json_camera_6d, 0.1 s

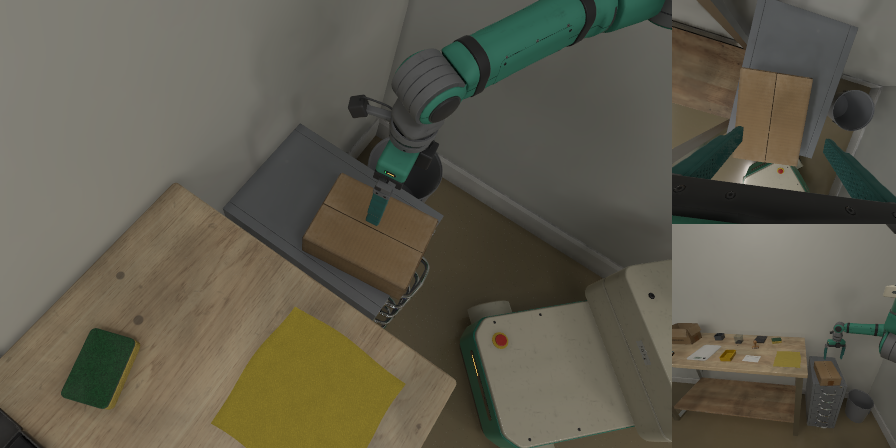R 96 -66 855, -7 39 92, 45 -81 38, 128. Camera 1572, 8 -39 -92
{"arm": {"position": [0.096, -0.066, 0.855], "rotation": [-0.889, -0.443, 0.118, 0.452, -0.806, 0.382], "gripper": 0.128}}

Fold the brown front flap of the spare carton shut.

{"done": true}
